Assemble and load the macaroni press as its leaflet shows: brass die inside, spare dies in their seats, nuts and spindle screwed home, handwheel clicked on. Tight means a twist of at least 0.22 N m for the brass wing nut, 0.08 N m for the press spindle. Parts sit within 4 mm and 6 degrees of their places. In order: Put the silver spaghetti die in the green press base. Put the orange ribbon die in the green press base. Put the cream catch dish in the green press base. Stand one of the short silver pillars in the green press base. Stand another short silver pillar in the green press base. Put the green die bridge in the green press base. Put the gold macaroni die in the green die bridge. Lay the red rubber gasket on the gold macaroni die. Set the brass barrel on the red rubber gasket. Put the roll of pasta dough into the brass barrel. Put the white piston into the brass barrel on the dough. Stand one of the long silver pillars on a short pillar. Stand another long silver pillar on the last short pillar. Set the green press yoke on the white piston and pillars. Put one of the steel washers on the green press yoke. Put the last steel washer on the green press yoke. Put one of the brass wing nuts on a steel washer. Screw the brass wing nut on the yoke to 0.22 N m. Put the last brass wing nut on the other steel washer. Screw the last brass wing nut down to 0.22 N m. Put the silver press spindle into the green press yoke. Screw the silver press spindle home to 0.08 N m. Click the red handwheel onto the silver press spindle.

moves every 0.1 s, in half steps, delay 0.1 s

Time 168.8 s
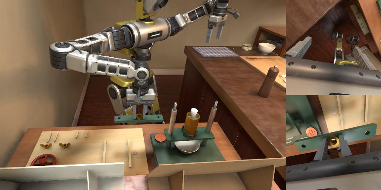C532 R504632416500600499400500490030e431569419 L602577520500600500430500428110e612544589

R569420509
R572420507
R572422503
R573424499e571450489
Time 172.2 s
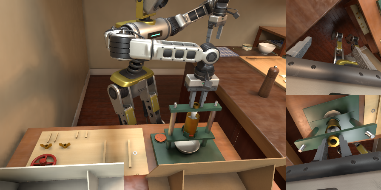C532 R558612409500600500401500488030e486555411 L602577520500600500430500428110e612544589

R500500500500500500510
R500500500500500500509
hold
hold
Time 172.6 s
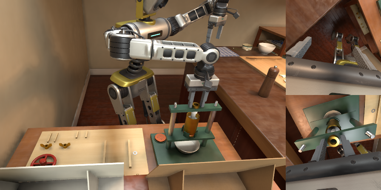C532 R558612409500600500401500488039e486555411 L602577521500600500430500428110e612544589

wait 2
R500480500
R498460500500502500500
R490454496500508500500
R483460491500516500500e483476503
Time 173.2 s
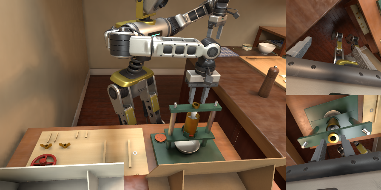C532 R558606409500600500401500489039e486553411 L602577521500600500430500428110e612544589

R474470484500526500500
R467482481500534500500
R465490480500536500500
R467492481500536500500
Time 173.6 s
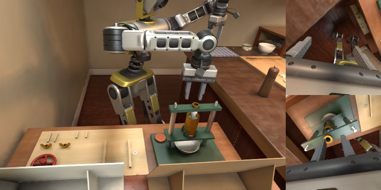C532 R551600405500600500401500510039e480550411 L602577521500600500430500428110e612544589

R469496481500536500500
R468498483500536500497
R463502480500536500500
R455506475500534500497
